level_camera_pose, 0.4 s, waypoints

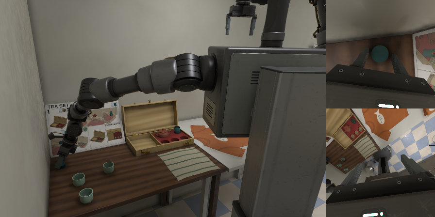R 375 -53 1078, 0 100 0, 100 0 7, 110. L -510 594 914, -42 91 -5, -12 0 99, 63. Base. Camera 619, 1 31 95, 100 -2 0
R594487520500600500600500507110 L373648479458591495488500599063 B500500500

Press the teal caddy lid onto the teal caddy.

L373650479458591495488500599020
